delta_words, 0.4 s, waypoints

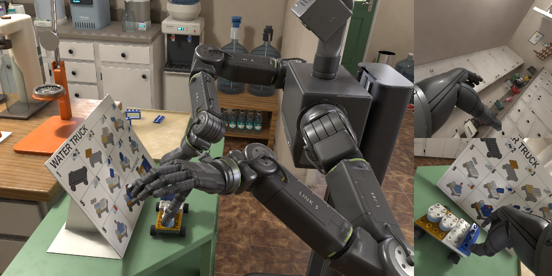R -74 594 828, 0 100 0, -100 0 3, 28, tips 13 11 105, 13 67 106, 5 36 62, -8 34 56, -18 33 50. L -70 353 435, -69 50 -52, 40 87 30, 81, tips 13 10 103, 18 -89 104, 3 -90 105, -11 -90 102, -24 -88 86. Base. Camera 690, 2 47 88, 100 -4 0

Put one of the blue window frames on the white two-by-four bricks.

R right 1 up 15 tipaway 0 close 5t499503500i500497500m500500500r499500500l501500499 L right 1 tipaway 0t500500500i500500500m500500500r500500500 B500500500
